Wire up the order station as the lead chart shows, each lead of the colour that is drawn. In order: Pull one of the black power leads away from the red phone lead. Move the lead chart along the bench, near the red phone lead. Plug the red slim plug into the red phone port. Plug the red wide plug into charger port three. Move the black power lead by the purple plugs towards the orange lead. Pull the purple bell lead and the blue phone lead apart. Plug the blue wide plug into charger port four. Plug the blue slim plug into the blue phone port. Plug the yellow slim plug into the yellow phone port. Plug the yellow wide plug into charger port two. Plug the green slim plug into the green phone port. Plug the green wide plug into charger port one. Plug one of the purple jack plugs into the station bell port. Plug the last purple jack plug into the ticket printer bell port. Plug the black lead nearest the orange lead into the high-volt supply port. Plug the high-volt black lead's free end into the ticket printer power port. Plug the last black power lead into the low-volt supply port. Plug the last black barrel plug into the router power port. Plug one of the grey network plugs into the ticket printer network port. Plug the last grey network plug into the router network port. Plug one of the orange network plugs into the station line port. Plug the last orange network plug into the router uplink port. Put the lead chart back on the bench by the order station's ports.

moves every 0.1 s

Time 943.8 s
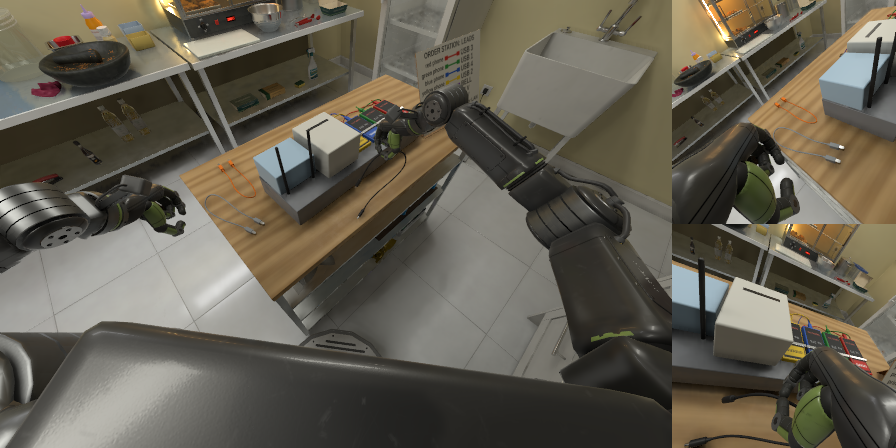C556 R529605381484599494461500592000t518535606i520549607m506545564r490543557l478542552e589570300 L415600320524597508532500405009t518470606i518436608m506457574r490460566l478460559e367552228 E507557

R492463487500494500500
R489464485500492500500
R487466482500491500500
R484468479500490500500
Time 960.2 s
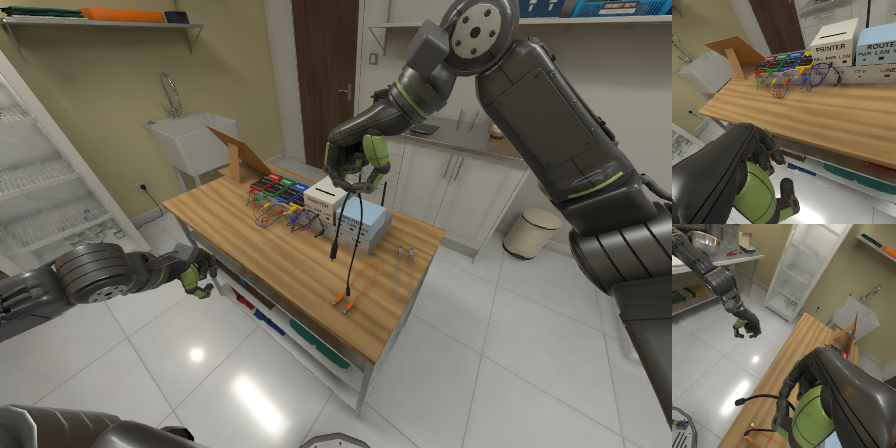C539 R504546326491598485413500550000t518535607i520549607m506545564r490543557l478542552e582543293 L429605327525597505518500402009t518470606i518436608m506457574r490460566l478460559e368557243 E515539

hold
hold
hold
hold
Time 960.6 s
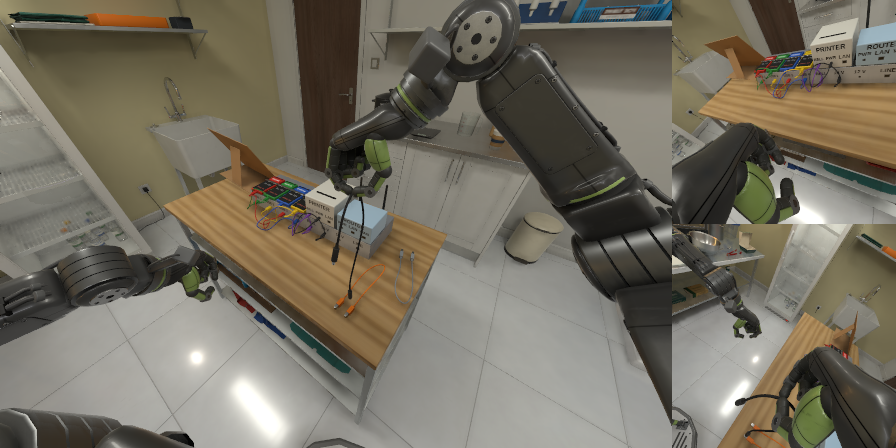C538 R504546326491598485414500550000t518535607i520549607m506545564r490543557l478542552e582543293 L429605327525597505517500402009t518470606i518436608m506457574r490460566l478460559e368557244 E516539

hold
hold
hold
hold
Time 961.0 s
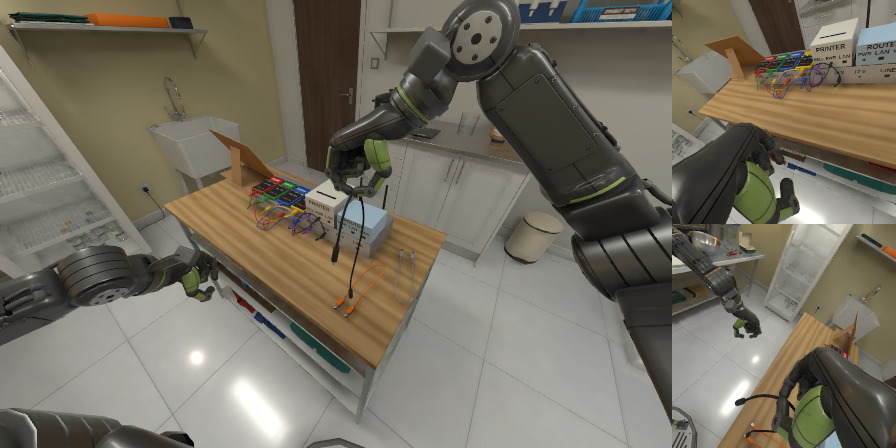C538 R504546326491598485414500550000t518535607i520549607m506545564r490543557l478542552e582543293 L429605327525597505517500402009t518470606i518436608m506457574r490460566l478460559e368557244 E516539

hold
hold
hold
R502499500 L502498499500501501500t500501500i500499500
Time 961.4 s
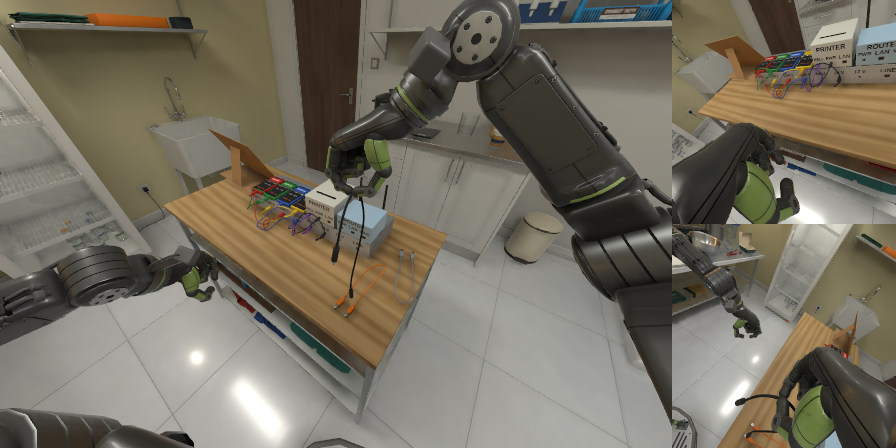C538 R504546326491598485414500550000t518535607i520549607m506545564r490543557l478542552e582543293 L429605327525597505517500402009t518470606i518436608m506457574r490460566l478460559e368557244 E516539

R505499508 L509495502501505503500t499502500i499498500
R509499519 L518491505502509506500
R513499528 L527486508503515510500
R515500533 L535483510503519512500t500501500
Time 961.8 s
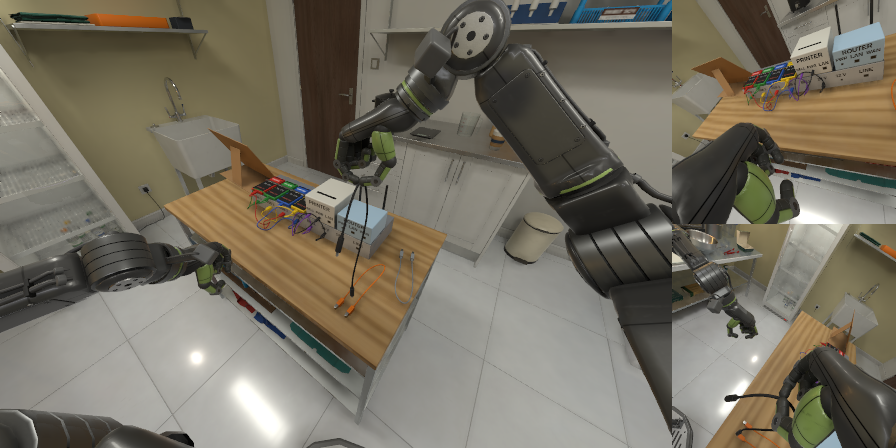C538 R508546336491598485414500550000t518535607i520549607m506545564r490543557l478542552e580543293 L438601330515599504500504400012t517472606i517434608m506457574r490460566l478460559e368556254 E516539

R513500527t500506497 L540481509504521514500
R509499518i501493496m500500499l500500499 L542479507505522515500
R505498508t501508496i502492495 L542477504506523515500
Rt501505498i501495497 L542477501507523515500
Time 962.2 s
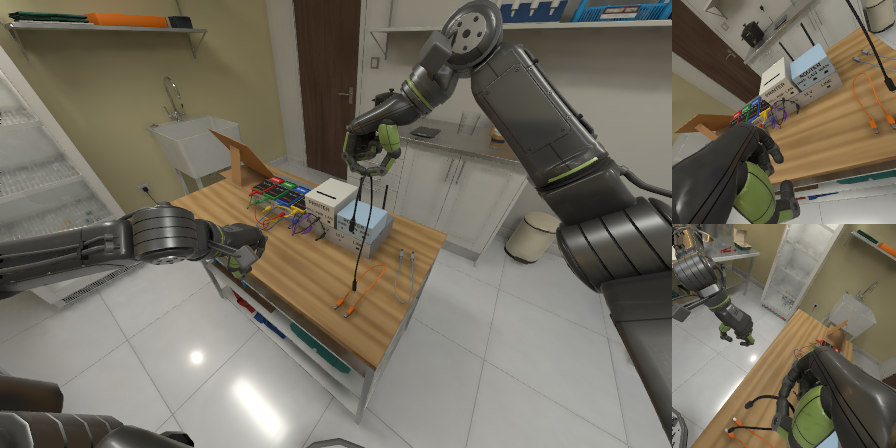C538 R511546343491598485414500550000t518535607i520548607m506545563r490543556l478542551e577541294 L455592333494599510465508407012t517473606i517434608m506457574r490460566l478460559e374552278 E516539

Rt500505498 L543477497507522516500e529481552
Rm500500501 L543478495508522516500
Rl501500501 L542477492509522516500
L541478489509521515500
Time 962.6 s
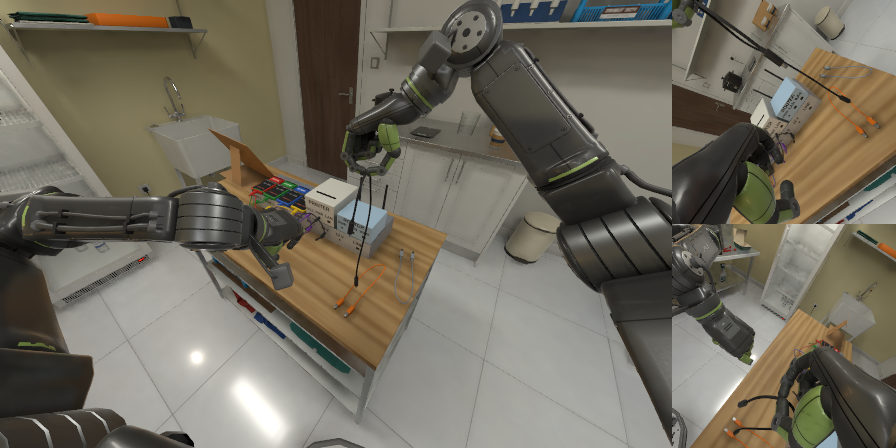C538 R511546343492598485414500550000t518535607i521548608m506545564r490543557l478542551e576541294 L472583332477593527435506424012t517473606i517434608m506457574r490460566l478460559e388543299 E516539

L540478485509521515500
L539478483510521516500
L539478479511520516500e550467524
L538480476511520516500e551466518
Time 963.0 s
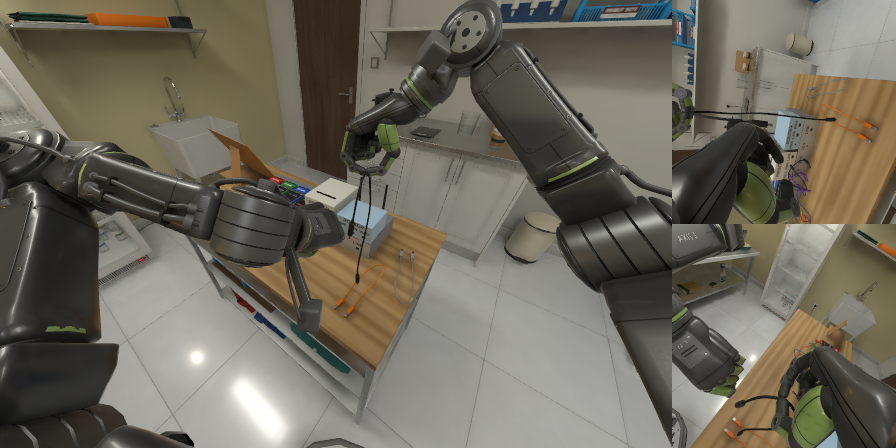C538 R511546343492599485414500550000t518535607i521548608m506545564r490543557l478542552e576541294 L488573325467580550415497448012t517473606i517434608m506457574r490460566l478460559e409530313 E516539

L536481473511520516500e551468512
L533482474512519515500e549470505
L527484480511518513500
L521486488509515511500
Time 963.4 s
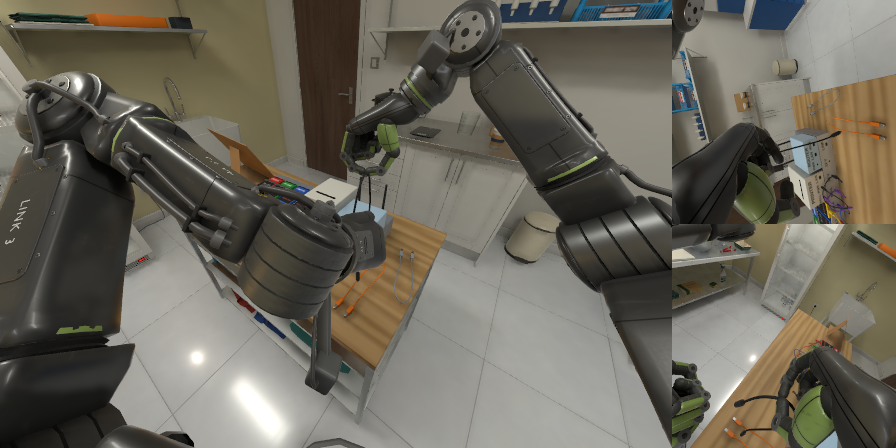C538 R510545343491598485414500550000t518535607i521548608m506545564r490543557l478542552e576541294 L501566317468563571405484472012t517473606i517434608m506457574r490460566l478460559e429517316 E516539

L509491501505508507500
L500497511
L496500510500501500500
hold
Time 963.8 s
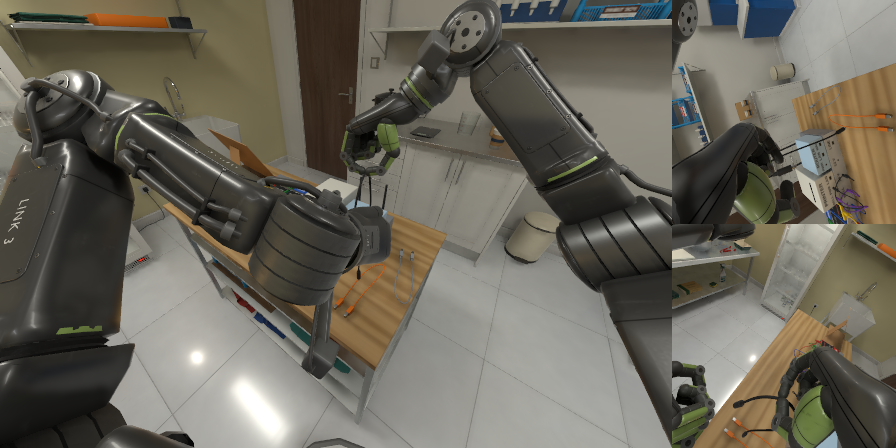C538 R510545343491598485414500550000t518535607i521548608m506545564r490543557l478542552e576541294 L502564320469559574405480476012t517473606i517434608m506457574r490460566l478460559e429516315 E516539

L500499499
hold
hold
hold
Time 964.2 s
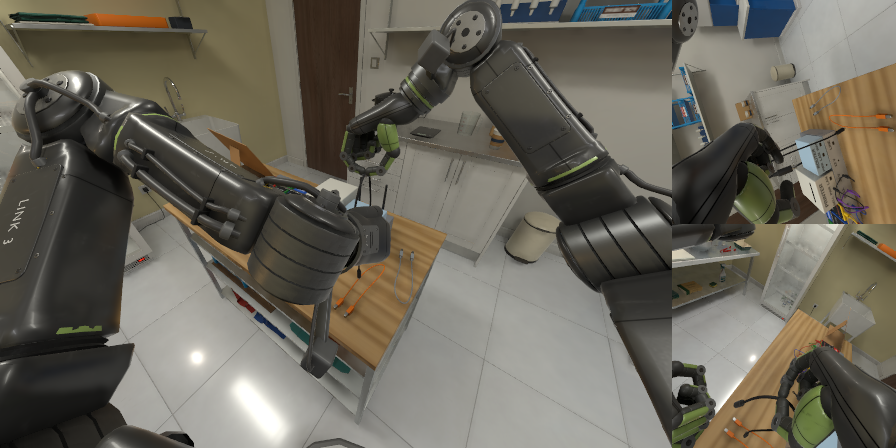C538 R510545343491598485414500550000t518535607i521548608m506545564r490543557l478542552e576541294 L502564320469559574405481476012t517473606i517434608m506457574r490460566l478460559e429517316 E516539

hold
hold
hold
hold
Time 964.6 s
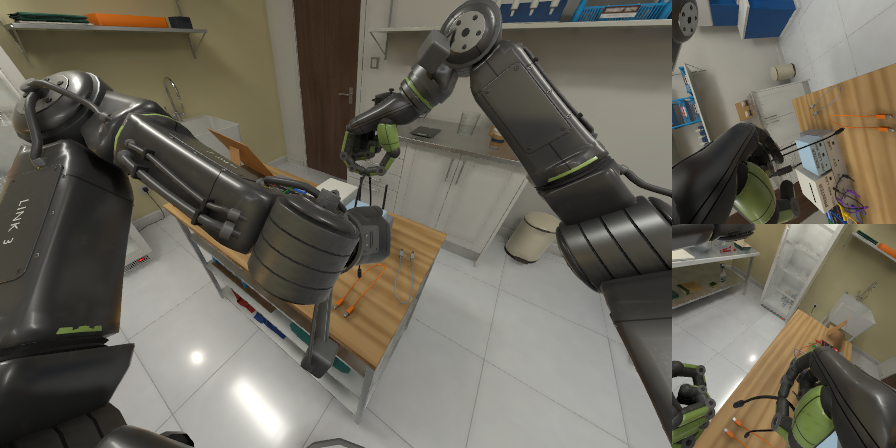C538 R510545343491598485414500550000t518535607i521548608m506545564r490543557l478542552e576541294 L502564320469559574405481476012t517473606i517434608m506457574r490460566l478460559e429517316 E516539

hold
hold
hold
hold
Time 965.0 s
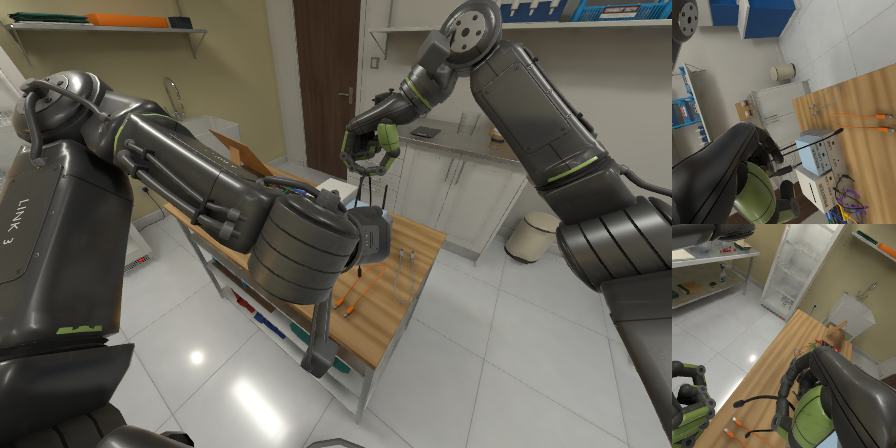C538 R510545343491598485414500550000t518535607i521548608m506545564r490543557l478542552e576541294 L502564320469559574405481476012t517473606i517434608m506457574r490460566l478460559e429517316 E516539

L505502508503500500500i500499500
L509505517505501501500
R501499499 L510506521506501502500
L509505521506501501500
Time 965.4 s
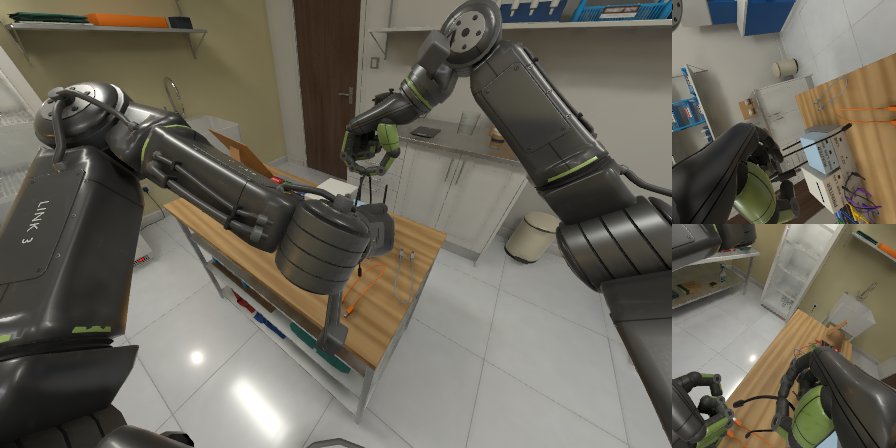C538 R511545343491598485414500550000t518535607i521548608m506545564r490543557l478542552e576541294 L505566328469554578405481476013t517473606i517433608m506457574r490460566l478460559e431519317 E516539

L505504517504501501500
L500502513502501500500
L498500510
L498499508501500500500
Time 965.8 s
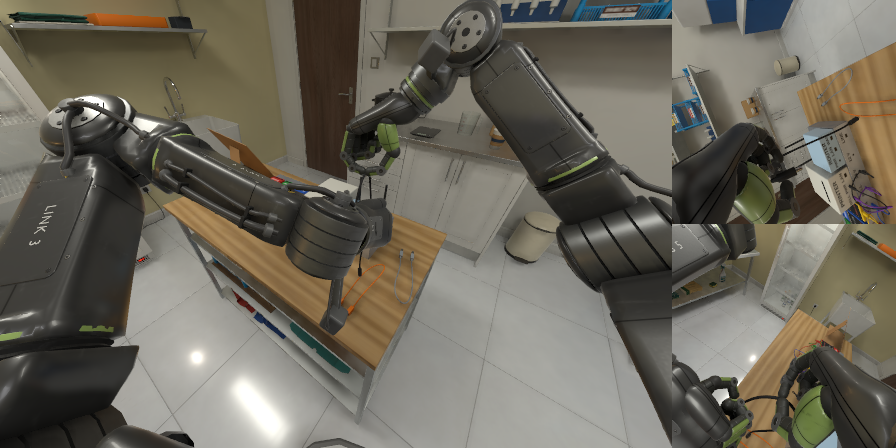C538 R510545343492599485414500550000t518535607i521548608m506545564r490543557l478542552e576541294 L506567334469551580405481476013t517473606i517433608m506457574r490460566l478460559e429522318 E516539

L499499504
hold
hold
hold
L500498499
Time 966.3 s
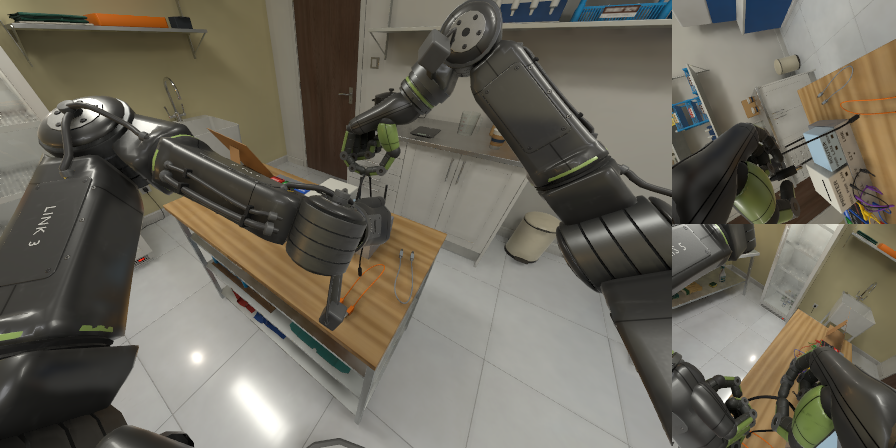C538 R510545343491598485414500550000t518535607i521548608m506545564r490543557l478542552e576541294 L505567335469551580405481476013t517473606i517433608m506457574r490460566l478460559e428522318 E516539

L499498500t501495500i501505500
hold
Lt500496500i500505500
Li500505500
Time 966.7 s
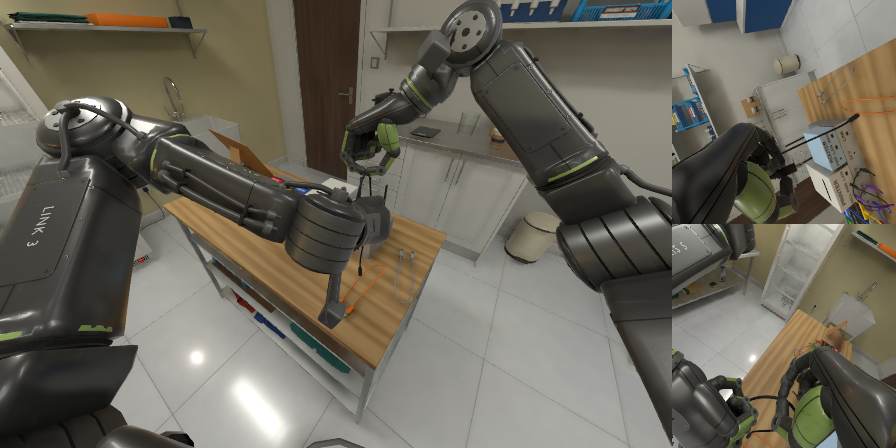C538 R510545343491598485414500550000t518535607i521548608m506545564r490543557l478542552e576541294 L505567335469551580405481476006t518468606i518438608m506457574r490460566l478460559e428522318 E516539

Lt500499500i501505500
Lt500499500i501505500
Lt500497500i500505500
Lt500497500i500505500
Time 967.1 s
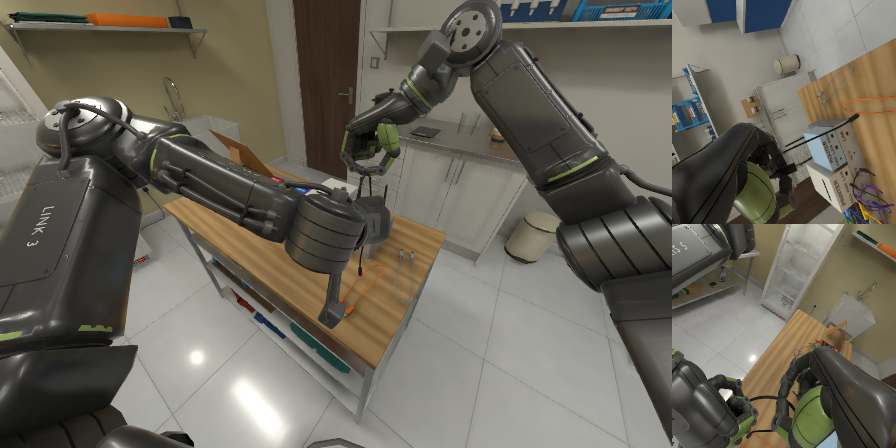C538 R510545343491598485414500550000t518535607i521548608m506545564r490543557l478542552e576541294 L505567335469551580405481476001t517466607i518443609m506457574r490460566l478460559e428523318 E516539

Lt500500499i500501499
Lt501498498i501504497m500500499r500500499l501500499
Lt501495497i502506496m500500497r500500497l501500497
Lt501493497i501506496
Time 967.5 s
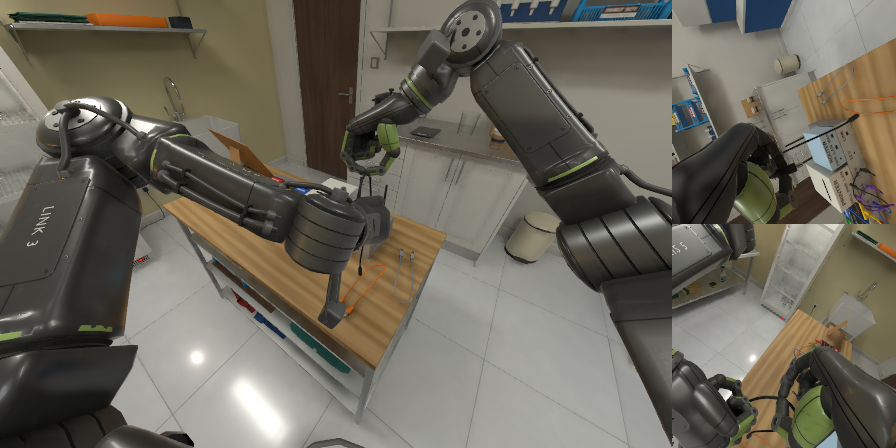C538 R510545343491598485414500550000t518535607i521548608m506545564r490543557l478542552e576541294 L505567335469551580405481476000t518466606i519445608m506457572r490460564l479460557e428523318 E516539

Li501507496m500500497r500500497
Lt500493498m500500497r500500497l501500498
Li501507497m500500497l501499498
Lm500500497r500500497l500499498
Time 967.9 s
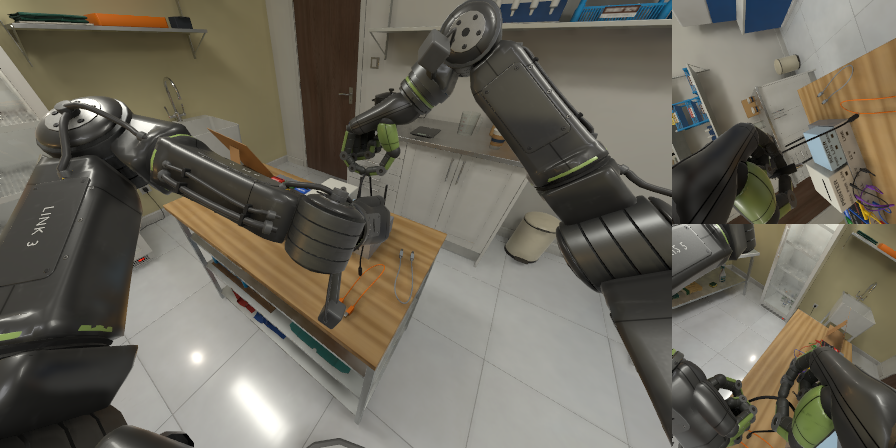C538 R510545343491598485414500550000t518535607i521548608m506545564r490543557l478542552e576541294 L505567335469551580405481476000t517465606i519445608m506457569r490460561l479460555e428523318 E516539

hold
Lt501495498i501505498m500500498l500500499
Lt500498499i500502499m500500501r500500501
Lt500501500i500499500l501500501
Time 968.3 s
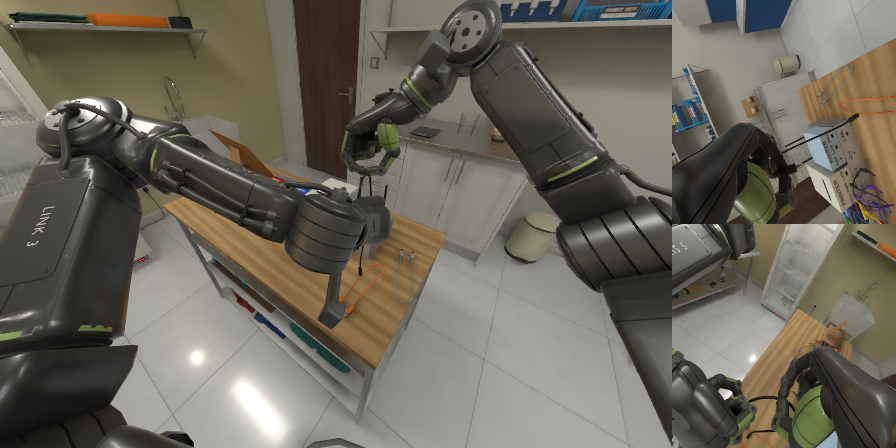C538 R510545343491598485414500550000t518535607i521548608m506545564r490543557l478542552e576541294 L505567335469551580405481476000t517466606i519444608m506457568r490460560l479460554e428523318 E516539

Lt500504501i500497500
Lt500506501i500495499
Lt500510500i499488499m500500502r500500502l500500502
Lt500505500i499491500m500500504l500502503
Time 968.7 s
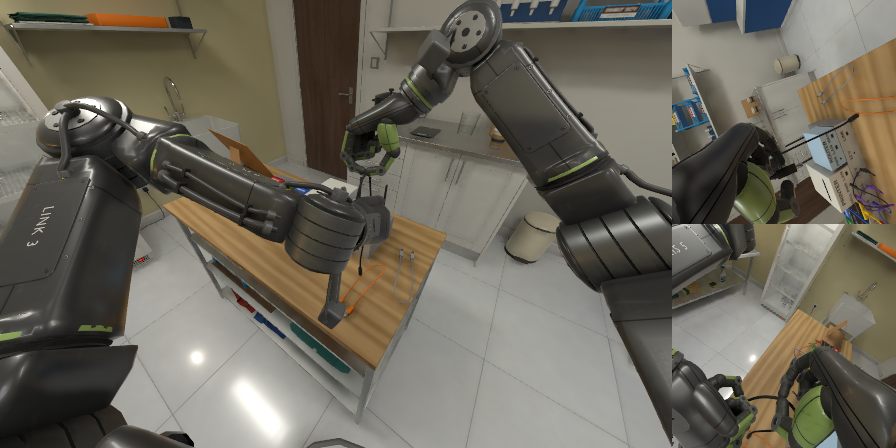C538 R510545343491598485414500550000t518535607i521548608m506545564r490543557l478542552e576541294 L505567335469551580405481476013t517474607i518435607m506457570r490460562l479460556e428523318 E516539

Lt500501499i499495500m500500505r500501503
L501499497r500500502l500501502
L503500490r500500502l500500502e506495500
L505501482r500500502
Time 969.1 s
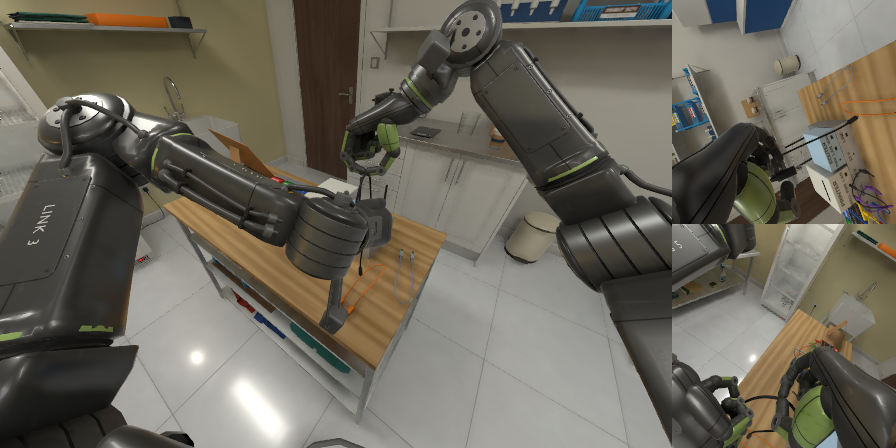C538 R510545343492598485414500550000t518535607i521548608m506545564r490543557l478542552e576541294 L506568333469551580405481476014t517474606i517433608m506457574r490460565l479461559e429522318 E516539

L506501478r500500502
L507503477
L506510479501500498500
L505519483502500497500
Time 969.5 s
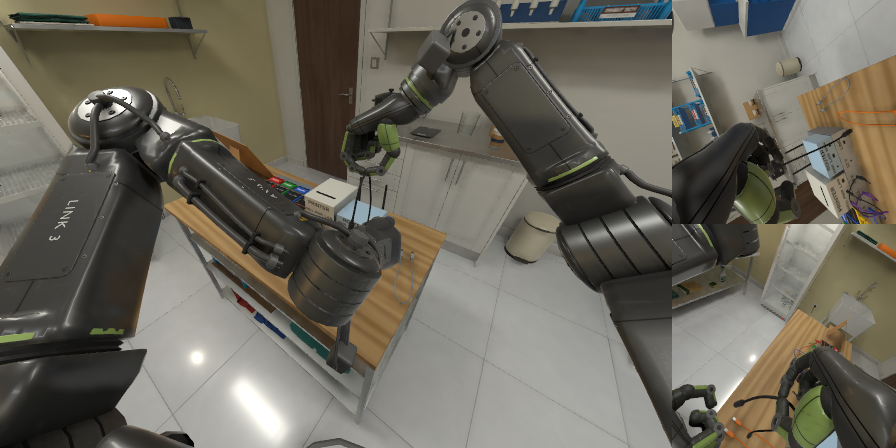C538 R510545343491598485414500550000t518535607i521548608m506545564r490543557l478542552e576541294 L508571324470551581404483476013t517473606i517433608m506457574r490460566l479461559e437520319 E516539

L503530488503499496500
L502538492504499495500
L502541495504500495500e523526509
L503540497504500495500
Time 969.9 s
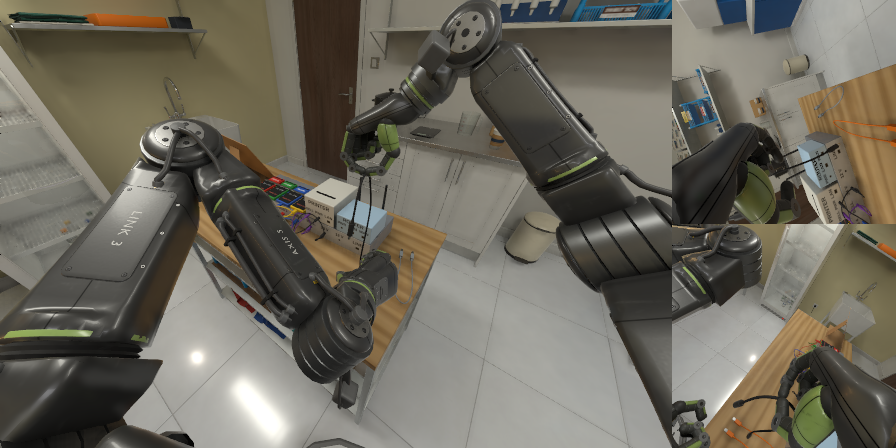C538 R510546343491598485414500550000t518535607i521548608m506545564r490543557l478542552e576541294 L509588322473548583404491474013t517473606i517433608m506457574r490460566l479461559e447530323 E516539

L503538499504500495500
L502534503504500495500
L502530508503500495500
L502528512503499496500e502519503
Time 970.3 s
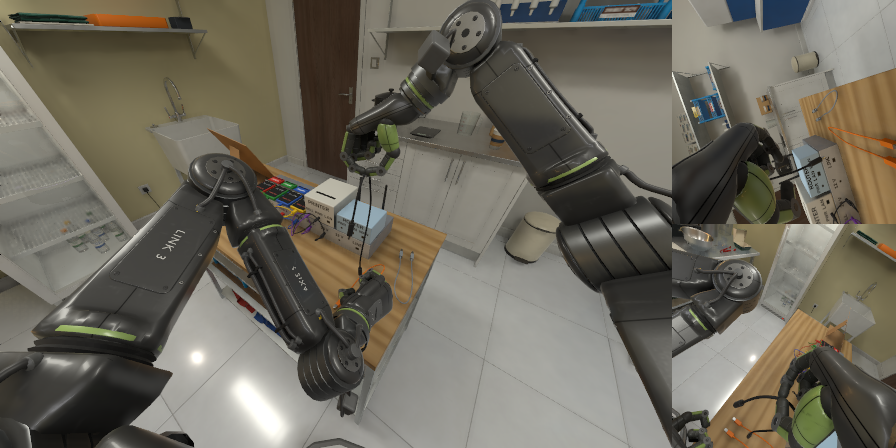C538 R510546343491598485414500550000t518535607i521548608m506545564r490543557l478542552e576541294 L511603325476546586404500473013t517473606i517433608m506457574r490460566l479461559e453543326 E516539

L502527514503499496500e501517502
L503526515503500496500e500517501
L503526515503500496500
Re499501500 L503525514503500496500e494524501
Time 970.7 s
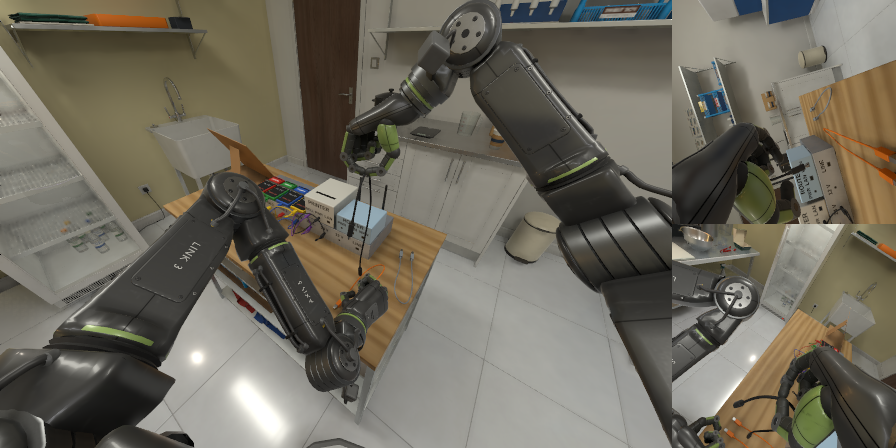C538 R510546343491599485414500550000t518535607i521548608m506545564r490543557l478542552e576541294 L512615332478543588404507472013t517473606i517433608m506457574r490460566l479461559e453551326 E516539

L503521511502500497500e490528500
L501515508502500497500e486525500
L500507504e491513500
L500502501e496504500
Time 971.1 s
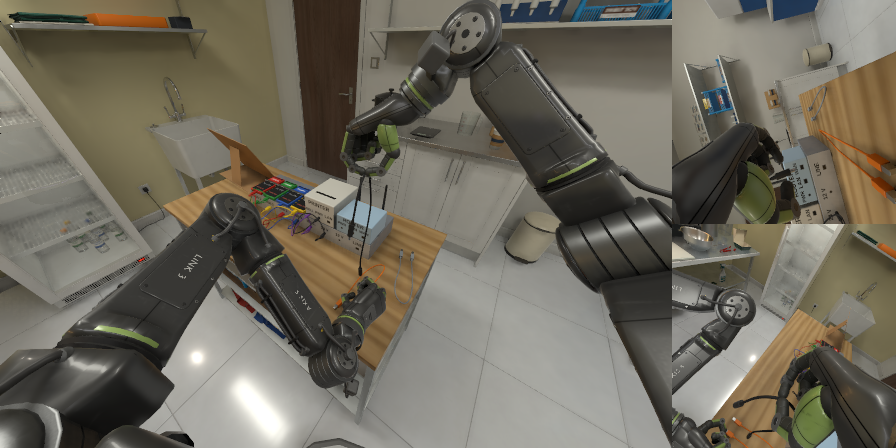C538 R510546343491598485414500550000t518535607i521548608m506545564r490543557l478542552e576541294 L513620335479542588404511473013t517473606i517433608m506457574r490460566l479461559e450560326 E516539

hold
hold
hold
L503497508502500501500e494503500
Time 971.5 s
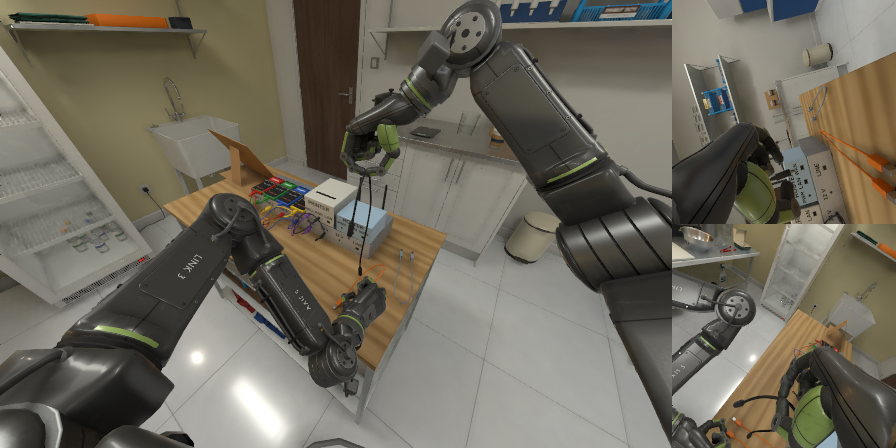C538 R510546343491598485414500550000t518535607i521548608m506545564r490543557l478542552e576541294 L513620336479542589404511473013t517473606i517433608m506457574r490460566l479461559e449560326 E516539

L506494518504500501500e490504500
L506494523504499501500
L506494522504499501500
L503495518
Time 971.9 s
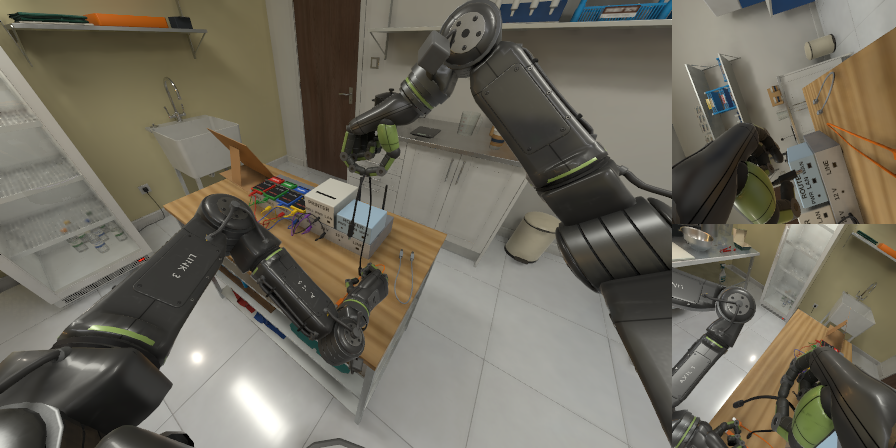C538 R510546343491598485414500550000t518535607i521548608m506545564r490543557l478542552e576541294 L516618345478536591405510472013t517473606i517433608m506457574r490460566l479461559e447561326 E516539

L500496513
L498497510
L497498508
L498498505501500500500
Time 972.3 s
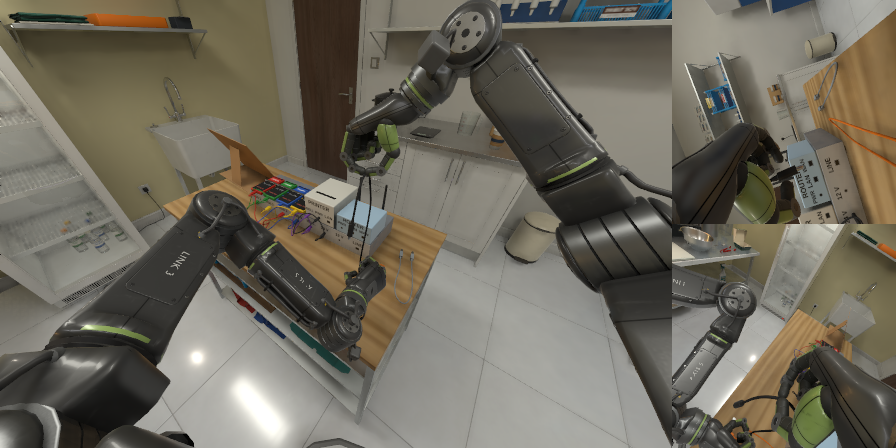C538 R510546343491598485414500550000t518535607i521548608m506545564r490543557l478542552e576541294 L514617350478536591405511472013t517473606i517433608m506457574r490460566l479461559e444559326 E516539

hold
hold
hold
hold
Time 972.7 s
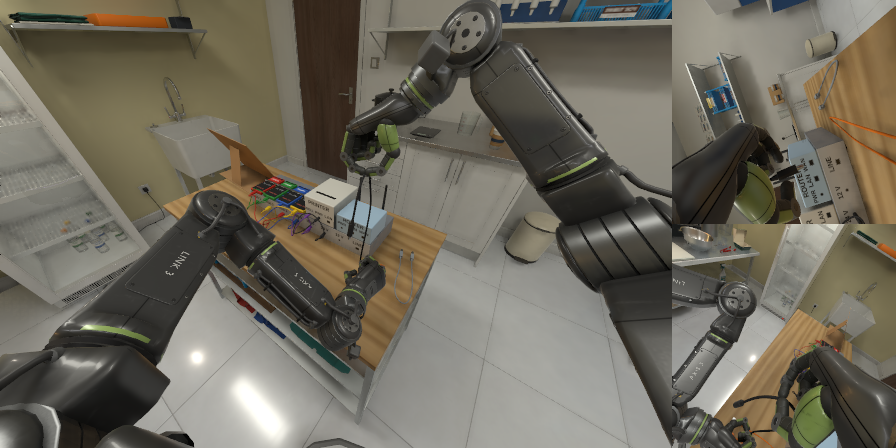C538 R510546343491598485414500550000t518535607i521548608m506545564r490543557l478542552e576541294 L514617350478535591405511472013t517473606i517433608m506457574r490460566l479461559e444559326 E516539

L499499499t500495500i500505500e495503500
hold
Li500505500
Li500505500
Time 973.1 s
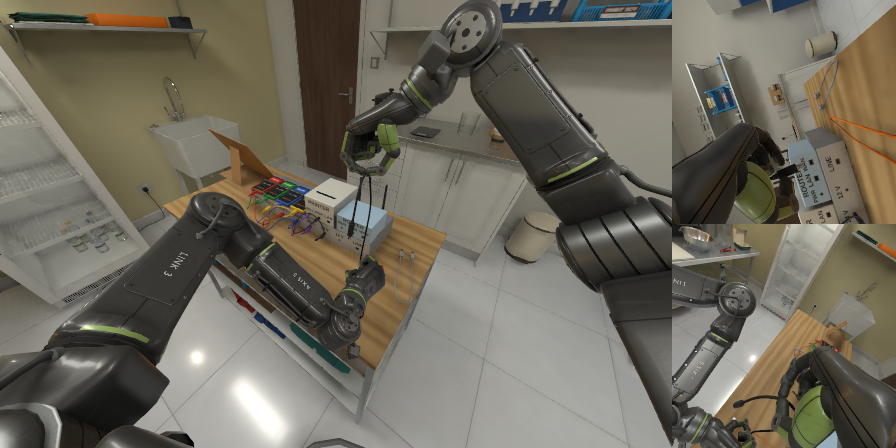C538 R510546343491598485414500550000t518535607i521548608m506545564r490543557l478542552e576541294 L514617351478535591404511472006t517469606i518438608m506457574r490460566l479461559e443560326 E516539

Lt500499500i500505500
Lt500498500i500505500
Lt500497500i500505500
Lt500496500i500505500
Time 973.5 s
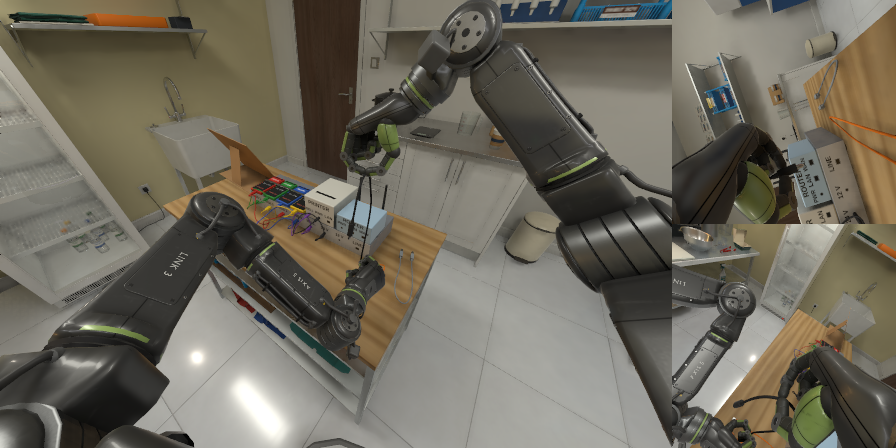C538 R510546343491598485414500550000t518535607i521548608m506545564r490543557l478542552e576541294 L514617351478535591404511472001t517466606i518443609m506457574r490460566l479461559e443560326 E516539

Lt500501500i500501499
Lt501498498i501503497r500500499
Lt501495497i501505496m500500497r500500497l500500498
Lt501493497i501506497l501500497
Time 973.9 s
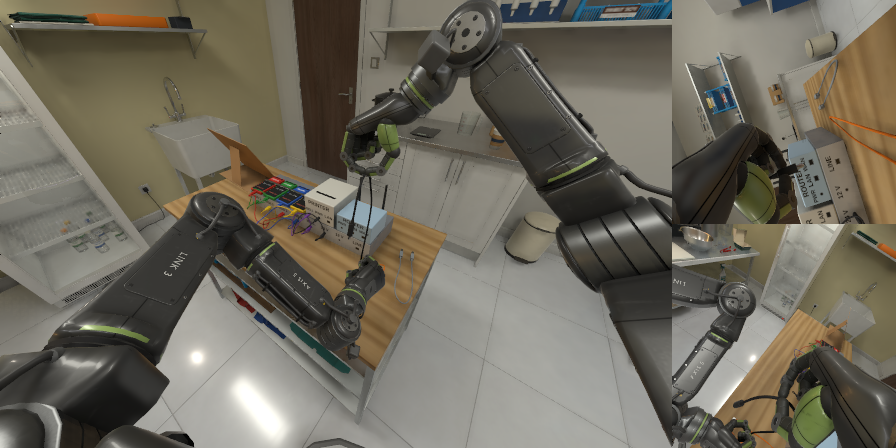C538 R510546343491598485414500550000t518535607i521548608m506545564r490543557l478542552e576541294 L514617351478535591404511472000t518466606i519444607m506457572r490460564l479461558e443560326 E516539

Lm500500497r500500497
Lt500493497i501506497m500500497r500500497l501499497
Lm500500497r500500497
Lt501493497i501507497m500500497r500500497l500500498
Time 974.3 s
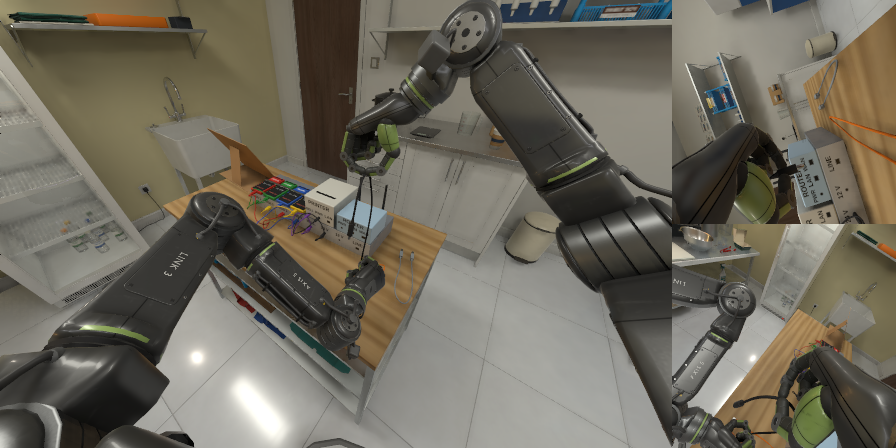C538 R510546343491598485414500550000t518535607i521548608m506545564r490543557l478542552e576541294 L514617351478535591404511472000t517465606i519445607m506457568r491460561l479460555e443560326 E516539

Lm500500497r500500497l500500498
R502499498t500507497i500494496 Lt502491496i502509496m500500497l500500498
R509501495t501510495i501491494 Lt502485491i503514491m500499498r499499499l500499499
R518504491t501511494i501490493 Lt503480488i504518487m500499498r499499499l500499499
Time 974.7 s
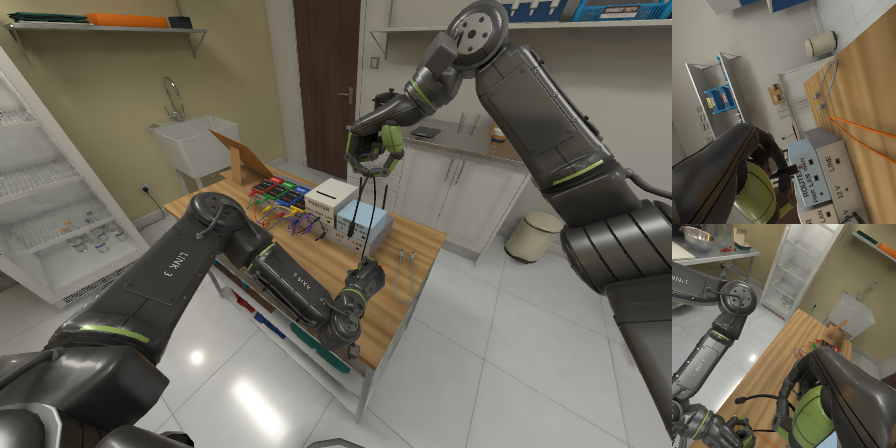C538 R513546342492599485414500550000t517535607i520548607m506545564r490543557l478542552e578542293 L514617351478535591405511472000t517465606i519446607m507456565r490460558l479460553e443560326 E516539

R529506487m500500499 L499497499497500499500i503518487m500499498l500499499
R536509484t501512494l500500499e531514488 L498494500494500498500t503479487i504519487r500499499
R538514484500499501500r500500499e533518485 L497492500492501497500r500499499l500499499
R536520485501498501500t502514492i503488491e532520484 L496491499491501496500r500499499
